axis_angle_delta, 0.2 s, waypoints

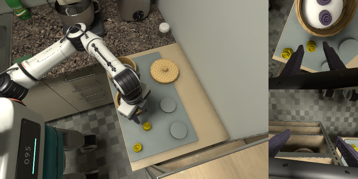R 358 -256 199, 0 0 -100, 0 100 0, 128. L 499 101 102, 14 -14 -98, 71 71 0, 54. Camera 459 -70 754, 4 41 -91, 98 -18 -3

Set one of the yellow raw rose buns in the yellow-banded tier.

right position: 0.0 0.0 0.0; rotation: 0.88 0.47 0.00 0.1
left position: 1.0 -2.3 -1.4; rotation: -0.63 -0.78 0.02 0.4
